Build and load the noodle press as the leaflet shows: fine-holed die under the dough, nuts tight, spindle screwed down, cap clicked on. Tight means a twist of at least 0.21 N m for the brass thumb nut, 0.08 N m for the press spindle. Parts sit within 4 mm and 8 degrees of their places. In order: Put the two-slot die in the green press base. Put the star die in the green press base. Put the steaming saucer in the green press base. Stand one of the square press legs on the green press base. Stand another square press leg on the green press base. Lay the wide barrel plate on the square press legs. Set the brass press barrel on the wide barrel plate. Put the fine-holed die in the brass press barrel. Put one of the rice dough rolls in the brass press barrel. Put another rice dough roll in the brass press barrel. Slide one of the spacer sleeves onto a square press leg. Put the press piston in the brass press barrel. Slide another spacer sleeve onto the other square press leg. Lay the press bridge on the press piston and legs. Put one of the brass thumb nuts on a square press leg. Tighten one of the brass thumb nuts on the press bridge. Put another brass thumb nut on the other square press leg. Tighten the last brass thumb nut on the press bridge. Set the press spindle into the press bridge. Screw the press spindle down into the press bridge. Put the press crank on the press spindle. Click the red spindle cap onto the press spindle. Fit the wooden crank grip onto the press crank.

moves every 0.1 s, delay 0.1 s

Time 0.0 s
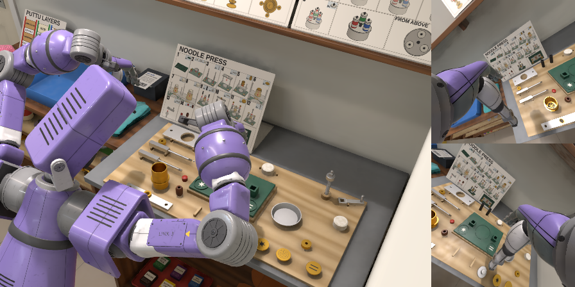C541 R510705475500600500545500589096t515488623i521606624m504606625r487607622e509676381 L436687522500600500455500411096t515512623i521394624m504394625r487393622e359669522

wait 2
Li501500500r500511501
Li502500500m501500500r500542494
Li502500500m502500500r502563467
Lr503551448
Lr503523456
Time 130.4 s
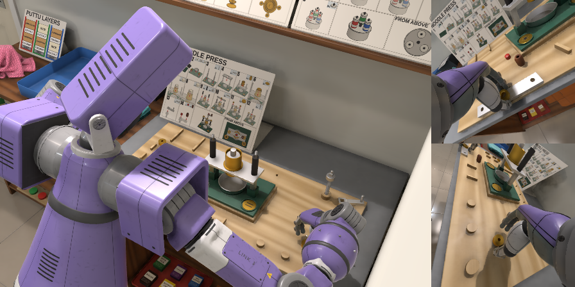C541 R570764447500600500459500591053t515513625i524581626m507581625r490540566e540710368 L449768496500600500448500414027t515478624i524438626m506434625r490460566e383694522

L521462499500498500500t501484497i499505498m500508498r500500497
L520462499500497500500t501484496i499507498m500508497r500500497e525480507
L521462500500497500500t499502501i501500501m500500501r500500502e528475507
L521461500500497500500t499504502i501500501m500501502e527475506
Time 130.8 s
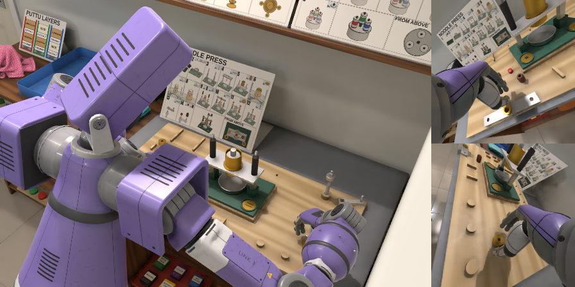C541 R570764447500600500459500591053t515513625i524581626m507581625r490540566e540710368 L457753496501600499451500413006t516464622i523444624m506441623r490460563e391688525

L521461499t499504502i501501501m500501502e524478504
L520461499500498500500t500498501i500504500m500504500e523479502
L521461500500497500500t500496500i500504500m500505500e522478501
L521462500500497500500t500496500i500504500m500505500e522477499
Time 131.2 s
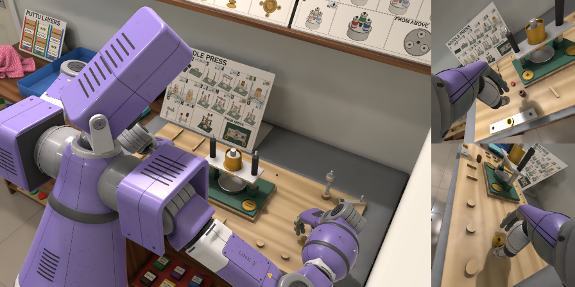C541 R570764447500600500459500591053t515513625i524581626m507581625r490540566e540710368 L466737495501600500454500411008t515467624i524445625m506443625r490460566e402679527

L521461499500498500500t500496500i500503500m500505500e522469498
L521462499500498500500t500496500e520459496
L522462499500498500500t500496500m500502500e519459494
L526467502t500496500e518470493
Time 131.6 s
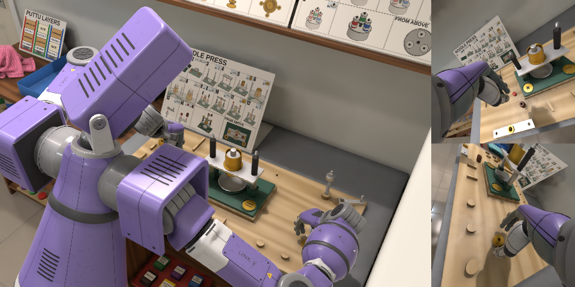C541 R570764447500600500459500591053t515513625i524581626m507581625r490540566e540710368 L475721495501600499458500409000t515462624i524449625m506449625r490460566e411666526

L531477504t500496500
L538488508500502500500t500499500i499501500m500501500
L540500510500504500500t500493497i499505498m500504498r500500498
L542505512500504500500t501487495i498508497m499507496r500500497
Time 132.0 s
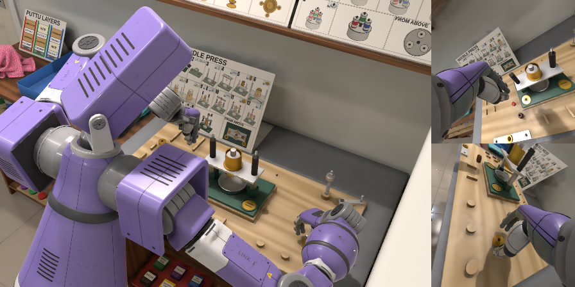C541 R570764447500600500459500591053t515513625i524581626m507581625r490540566e540710368 L487710496500600499458500409000t515459624i524449626m506449626r490460566e419657523

L542506512500504500500t501488496i498506498m499506497r500500497
L543506512501505499500t500497500i499501500m500501500r500500497
L541506511501505499500r500500497
L537506510501504499500r500500497
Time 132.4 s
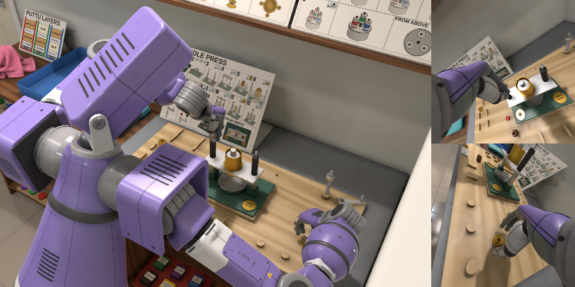C541 R570764447500600500459500591053t515513625i524581626m507581625r490540566e540710368 L505712501500600499452499412000t515458624i523450625m506451625r490460563e429660520

L531505509500503499500i500502499r500499498
L518503506500502499500r500499500
Lr500500501
Lr500500502
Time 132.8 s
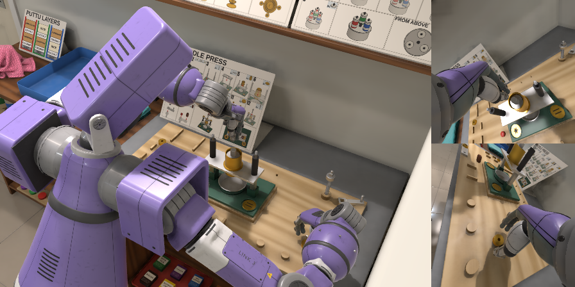C541 R570764447500600500459500591053t515513625i524581626m507581625r490540566e540710368 L518714504500600499449499414000t515459625i524450625m506450625r490459560e436662516

Lr500500501
L500500500
hold
hold
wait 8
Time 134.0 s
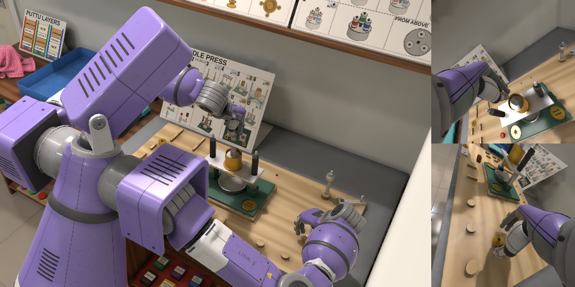C541 R570764447500600500459500591053t515513625i524581626m507581625r490540566e540710368 L518714504500600499448500414000t515459625i524450625m506450625r490459562e436662516

hold
L499500499
L492496493t500500499i500498500m500498499
L482492486t500512501i501489502m500489501r500501502
L470490477t500521501i502478501m501478501r500501504
L461492471501500500500t500524500i500478500m500475500
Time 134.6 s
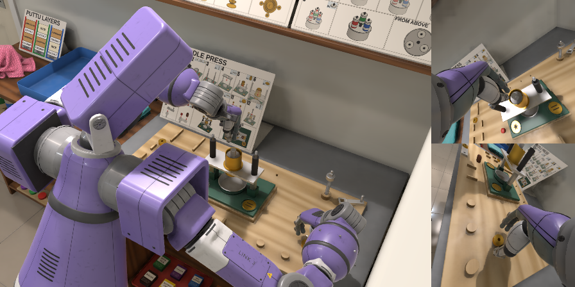C541 R570764447500600500459500591053t515513625i524581626m507581625r490540566e540710368 L513712500501600499448500414006t515464625i525443626m506443626r490460563e435662517

L465501479i499486499
L473514493i498491499r500500501
L470529501e479512510
L462538502e473516512
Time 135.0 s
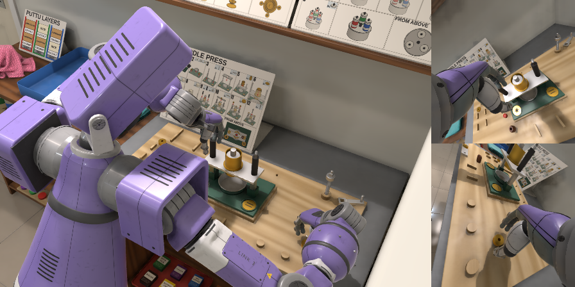C541 R570764447500600500459500591053t515513625i524581626m507581625r490540566e540710368 L499714494501600501448501414046t515484624i524424626m506422625r490460566e428662520

L455542502i500499500
L454544501
L455543501500501501500
L455544501e463524505
